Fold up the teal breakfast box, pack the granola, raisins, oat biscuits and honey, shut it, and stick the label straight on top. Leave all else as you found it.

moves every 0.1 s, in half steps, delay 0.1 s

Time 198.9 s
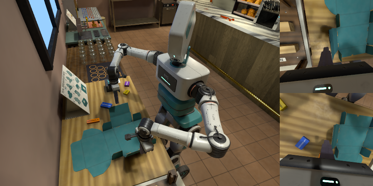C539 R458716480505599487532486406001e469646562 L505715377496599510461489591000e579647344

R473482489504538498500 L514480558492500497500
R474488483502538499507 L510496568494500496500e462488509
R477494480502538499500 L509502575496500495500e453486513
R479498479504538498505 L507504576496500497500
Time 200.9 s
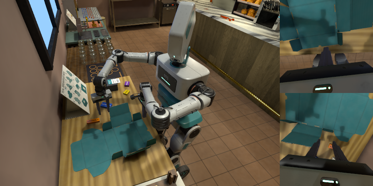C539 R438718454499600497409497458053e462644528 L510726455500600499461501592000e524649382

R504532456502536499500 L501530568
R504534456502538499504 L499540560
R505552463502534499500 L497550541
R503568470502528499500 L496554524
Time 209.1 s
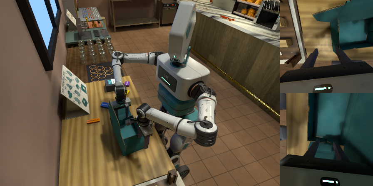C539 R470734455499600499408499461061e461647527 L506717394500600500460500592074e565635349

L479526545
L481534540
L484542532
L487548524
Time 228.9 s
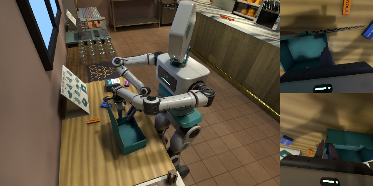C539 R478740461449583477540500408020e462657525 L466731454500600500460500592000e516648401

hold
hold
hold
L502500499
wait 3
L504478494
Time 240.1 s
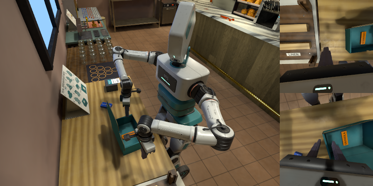C539 R479725462499600499497499400049e462639534 L507706363500600500459500591000e580637345

R493500594502536499503
R494500596502536499500
R494500596502538499500
R494500596502538499500
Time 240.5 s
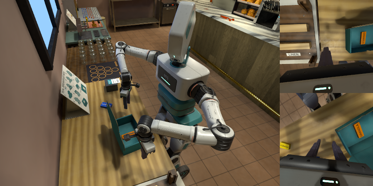C539 R477725483500600499469499405052e467639556 L507706363500600500459500591000e580636345

R493500594502538499503
R493500594502538499500
R494500596502536499500
R492500596503536501500
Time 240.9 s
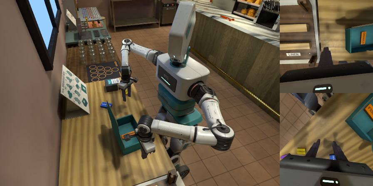C539 R476725504500600499443500418055e479643578 L507706363500600500459500591000e580636345

R494500596503538501503
R493500594502538499500
R493500594500536500500
R492500596502538499500e599536546
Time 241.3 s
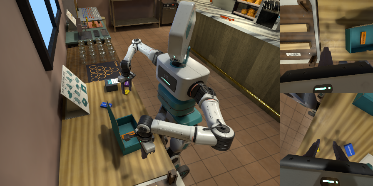C539 R475725525500600500422500437058e499650596 L507706363500600500459500591000e580636345

R494500596502538499500e592540532
R493502594503538501500
R491502595503536501504
R492500596502536499500
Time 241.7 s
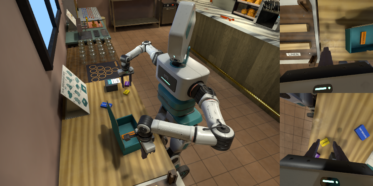C539 R473725546500600499407500462058e521658604 L507706363500600500459500591000e580636345

R494500596502538499505e564520505
R493500594501538502500e558518501
R492506592503536501500e547514500
R493528583502532499500e532512498
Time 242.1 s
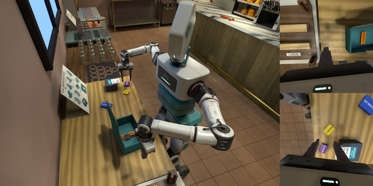C539 R472725567500600499400500490063e536662606 L507706363500600500459500591000e580636345

R494548567502528499500
R498554538503516501500
R500548513
R501530502
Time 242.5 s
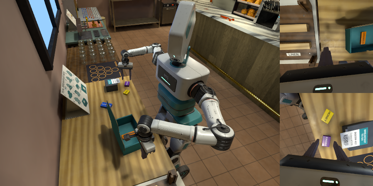C539 R471734581501600500400501510063e541664605 L507706363500600500459500591000e580636345

R499510498
hold
hold
hold
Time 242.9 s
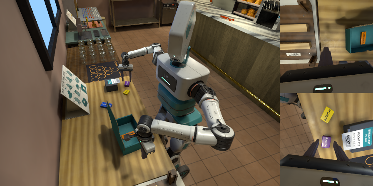C539 R470737582500600500400500510063e541663605 L507706363500600500459500591000e580636345

R501516502500500500497
R502534504e502508499
R500548504500498500500e497508499
R500552504e493506499
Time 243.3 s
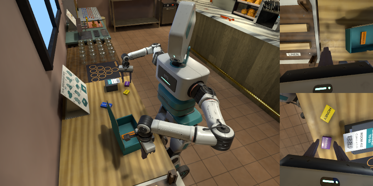C539 R471742582500600500400500510061e541664605 L507707363500600500459500591000e580636345

R501546502500500500497
R500534500
R500516500498500501497
R500504500
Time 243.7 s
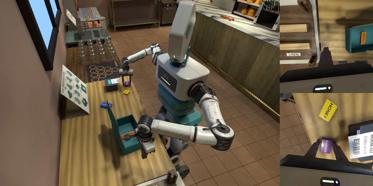C539 R471751582500600500400500509053e539664605 L507706363500600500459500591000e580636345

hold
R500500500500500500497
hold
R500500500500500500497
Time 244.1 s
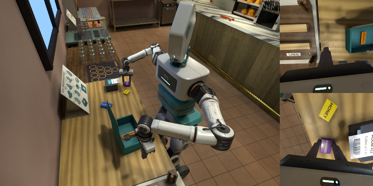C539 R471751582500600500400500509051e540664605 L507706363500600500459500591000e580636345

hold
R500500500500500500497
hold
R500500500500500500497
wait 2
R500474500
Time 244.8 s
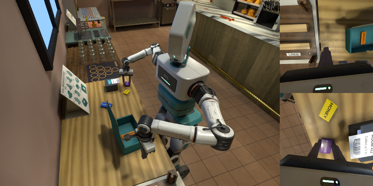C539 R471751582500600500400500509045e540664605 L507706363500600500459500591000e580636345

R500446500e513498500
R502420499e515500499
R500406496500498500500e509498500
R500410476502490499500e492494502
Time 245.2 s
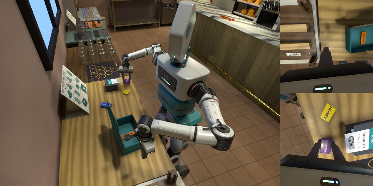C539 R471741582500600500400500509045e542664605 L507706363500600500459500591000e580636345

R498426453502480499500e477492502
R496456431500472500500e463488502
R498484419499466498500e454488502
R497498413499462498500e445486499
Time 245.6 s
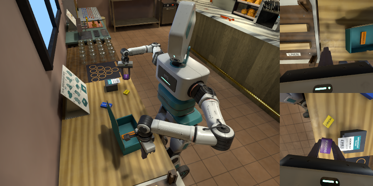C539 R470725573499600500400499495045e538662606 L507706363500600500459500591000e580636345

R496500411500462500500e438484496
R499500412500464500500
R497500413498464501500
R498500415497464499500
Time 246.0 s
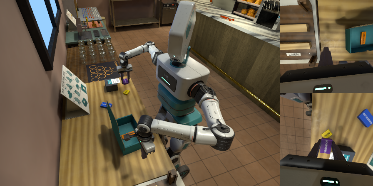C539 R470725554500600501405500468045e524659605 L507706363500600500459500591000e580636345

R498500415497464499500
R499500412500464500500
R497500413500464500500
R497500413497464499500
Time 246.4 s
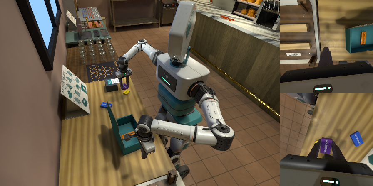C539 R469725535500600501418500443045e506652599 L507706363500600500459500591000e580636345

R497498413497464499500
R497498413498464501500
R497500413498464501500e426468427
R497500413498464501500
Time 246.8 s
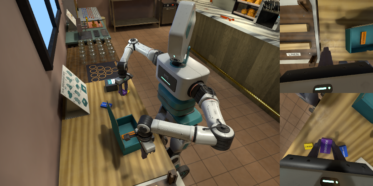C539 R469725515500600501437501422045e487646587 L507706363500600500459500591000e580636345

R495498414498464501500
R497498413500464500500
R497500413500464500500
R497500413497464499500
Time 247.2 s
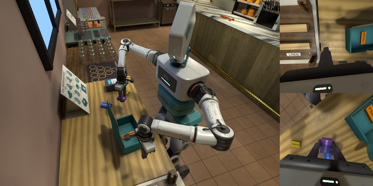C539 R468725496500600501461501408045e473640569 L507706363500600500459500591000e580637345

R498500415497464499500
R498500415498464501500
R497500413498464501500
R497498413498464501500e482498415
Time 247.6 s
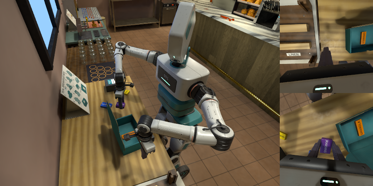C539 R468725477500600501488501401045e465639550 L507706363500600500459500591000e580637345

R497500413500464500500e488496413
R497500413498464501500
R500500414498464501500
R498500415498464501500
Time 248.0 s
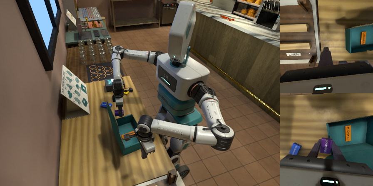C539 R467725458500600501516501401045e462639530 L507707363500600500459500591000e580636345

R496506420498466501500
R498516444498476501500
R499524470498488501500
R499518487498494501500
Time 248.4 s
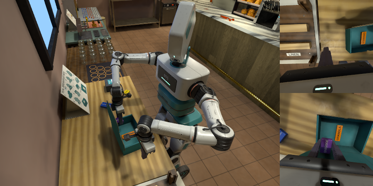C539 R467726441500600500539500408045e463642514 L507707363500600500459500591000e580636345

hold
hold
hold
hold
R510512507
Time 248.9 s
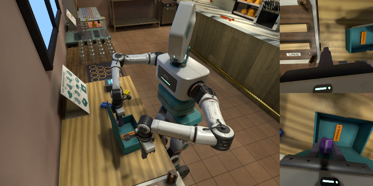C539 R467729440500600500541500409045e463643513 L507706363500600500459500591000e580636345

R519526509
R514546507
R505560502
R500568500
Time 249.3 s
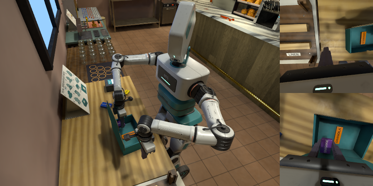C539 R469734441500600500541500409045e463646513 L507706363500600500459500591000e580636345

R500566500e503530488
R500552500
R500538500500500500511
R500520500
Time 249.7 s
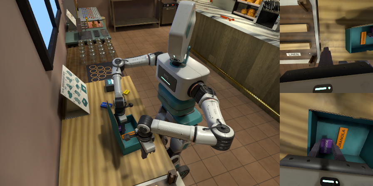C539 R469748441500600500541500409045e464653511 L507706363500600500459500591000e580636345

hold
hold
hold
R500500500
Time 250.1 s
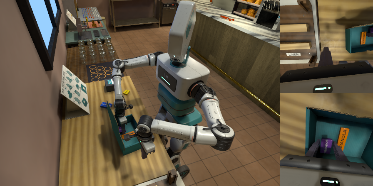C539 R469751441500600500541500409056e464654510 L507706363500600500459500591000e580636345

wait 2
R500472500
R500442500
R500414500
R500402504500502500500
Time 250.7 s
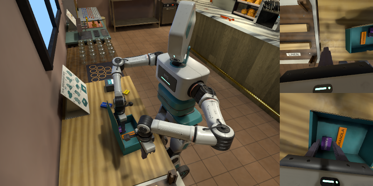C539 R469742441500600500541500409056e463651512 L507706363500600500459500591000e580636345

R494412534500510500500
R488436568502518499503
R482466593502522499500
R479488605502526499505e501482601
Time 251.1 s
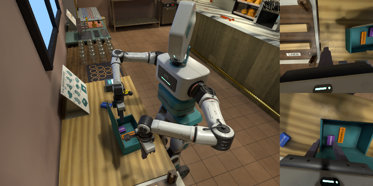C539 R467725451499600500532500405056e462641522 L507706363500600500459500591000e580636345

R473500608502528499500e507492605
R468500606502528499500e514498606
R454500599502528499500e519500593
R439502591502528499504e521504578
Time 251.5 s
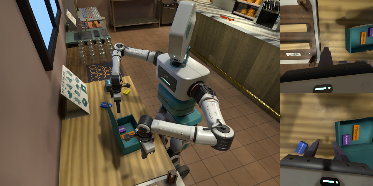C539 R461725474500600500512500401061e464639545 L507706363500600500459500591000e580636345

R429502584502526499500e522504565
R423500580500526500500
R421500577500528500500
R422506574501528502500
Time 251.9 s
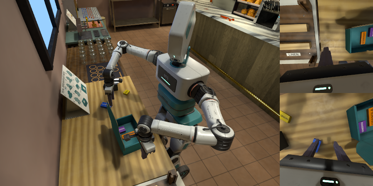C539 R445725493500600499491499400065e469640561 L507706363500600500459500591000e580636345

R431526565503524501500
R446548554503518501503
R468556530501510502500
R489550510
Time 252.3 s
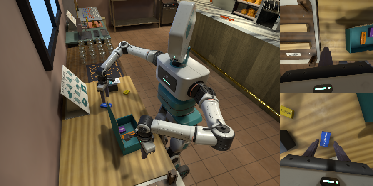C539 R431732506500600500475500403066e471644566 L507706363500600500459500591000e580636345

R500530500
hold
hold
hold
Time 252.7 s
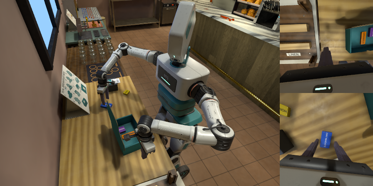C539 R431737506500600500475500403068e471646566 L507706363500600500459500591000e580636345

hold
R498516501500502500497
R499534503
R499548503
R499554503e492514488
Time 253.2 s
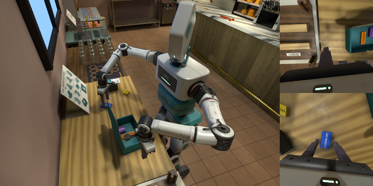C539 R430741507500600500474500404068e470648565 L507706363500600500459500591000e580636345

R500546500500502500500
R500532500500502500497
R500518500
R500506500498500501497
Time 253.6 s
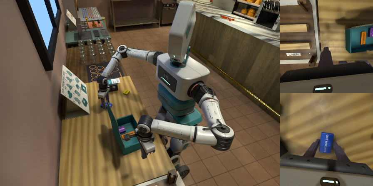C539 R430751507500600500473501404062e469651562 L507706363500600500459500591000e580636345

hold
R500500500500500500497
hold
R500500500500500500497
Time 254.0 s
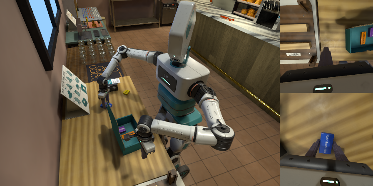C539 R430751507500600500473500404056e469651563 L507706363500600500459500591000e580636345

hold
R500500500500500500497
hold
hold
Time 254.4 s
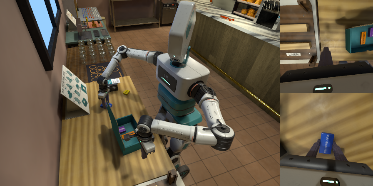C539 R430751507500600500473500404051e469651563 L507706363500600500459500591000e580636345

R500500500500500500497
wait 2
R500474500
R500446500
R500420500
R503408496500498500500
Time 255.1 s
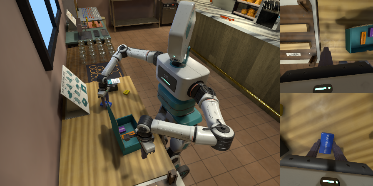C539 R430746507500600500473500404051e470649564 L507706363500600500459500591000e580636345

R517410483500496500500
R533424467502492499500e500468496
R553454449502486499500e494472483
R568482433500482500500
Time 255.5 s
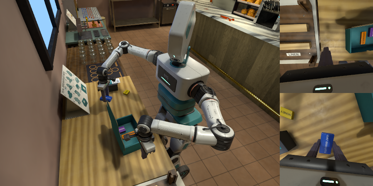C539 R434727503499600500476500403051e471642567 L507706363500600500459500591000e580636345

R574498428499482498500
R572500427499482498500
R572500427500482500500
R570500423500480500500
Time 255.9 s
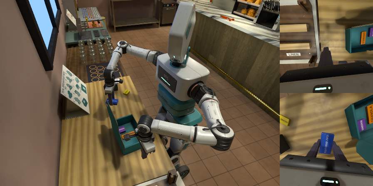C539 R449725488500600500489500401051e468640559 L507706363500600500459500591000e580637345

R566500418499480498500e479490426
R559500415499482498500e482488418
R551500410499482498500
R544500406499482498500
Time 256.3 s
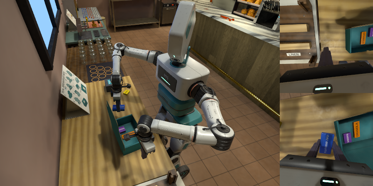C539 R464725470499600500504500400051e463638543 L507706363500600500459500591000e580636345

R540500406500482500500
R540500406498482501500
R541500404497480499500
R541500404497480499500
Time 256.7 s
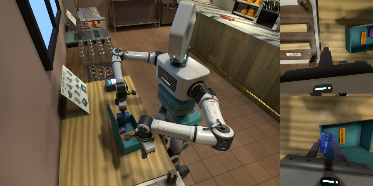C539 R473725450500600501518501402051e463639521 L507706363500600500459500591000e580636345

R539500404498482501500e524504405
R539498404498482501500e531502406
R538502407498482501500
R535506415498484501500
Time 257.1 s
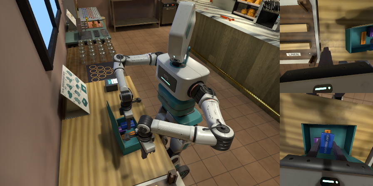C539 R482725428500600501532500405051e468640500 L507706363500600500459500591000e580636345

R525516440500488500500
R513524467
R505518487498498501500
hold
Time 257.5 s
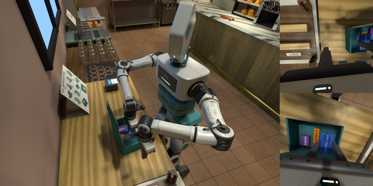C539 R488728415500600501540501408051e474645486 L507706363500600500459500591000e580636345

hold
hold
hold
R500526500
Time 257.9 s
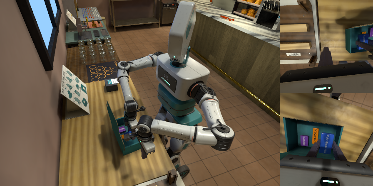C539 R488729414500600500541500409051e475645486 L507706363500600500459500591000e580636345

R500554500
R500574500
R500580500
R502572499
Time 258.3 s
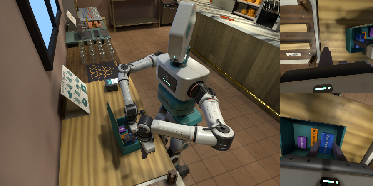C539 R488739414500600501541501409051e475651485 L507706363500600500459500591000e580636345

R500554500498500501511
R500528500
hold
hold
